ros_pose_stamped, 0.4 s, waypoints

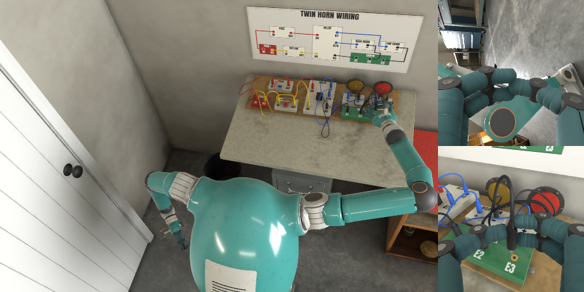R 655 -387 965, 89 36 -28, 39 -92 7, 5, tips 0 -12 129, 12 10 131, -12 12 130. L 23 370 455, -68 -63 -38, 24 29 -93, 0, tips 0 6 129, 12 -3 130, -12 -3 130. Base. Camera -509 -291 2340, 50 29 -82, 29 -94 -16
right_pose: {position: {x: 0.6553, y: -0.3871, z: 0.9646}, orientation: {x: -0.778, y: -0.181, z: -0.594, w: 0.092}}
right_gripper: {position: 0.0055}
right_thumb: {thumb_x: 0.0000, thumb_y: -0.0117, thumb_z: 0.1289}
right_index: {index_x: 0.0115, index_y: 0.0097, index_z: 0.1309}
right_middle: {middle_x: -0.0115, middle_y: 0.0121, middle_z: 0.1298}
left_pose: {position: {x: 0.0225, y: 0.3696, z: 0.4547}, orientation: {x: -0.314, y: -0.768, z: 0.506, w: 0.237}}
left_gripper: {position: 0.0000}
left_thumb: {thumb_x: 0.0000, thumb_y: 0.0061, thumb_z: 0.1287}
left_index: {index_x: 0.0115, index_y: -0.0027, index_z: 0.1299}
left_middle: {middle_x: -0.0115, middle_y: -0.0026, middle_z: 0.1300}
base: {forward: 0.0000, left: 0.0000, turn_left: 0.000}

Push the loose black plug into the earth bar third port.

right_pose: {position: {x: 0.6692, y: -0.3872, z: 0.9464}, orientation: {x: -0.753, y: -0.171, z: -0.625, w: 0.118}}
right_gripper: {position: 0.0000}
right_thumb: {thumb_x: 0.0000, thumb_y: -0.0060, thumb_z: 0.1260}
right_index: {index_x: 0.0115, index_y: 0.0038, index_z: 0.1280}
right_middle: {middle_x: -0.0115, middle_y: 0.0081, middle_z: 0.1278}
left_pose: {position: {x: 0.0234, y: 0.3698, z: 0.4551}, orientation: {x: -0.314, y: -0.768, z: 0.505, w: 0.236}}
left_index: {index_x: 0.0115, index_y: -0.0023, index_z: 0.1302}
left_middle: {middle_x: -0.0115, middle_y: -0.0024, middle_z: 0.1300}
base: {forward: -0.0001, left: 0.0000, turn_left: 0.000}
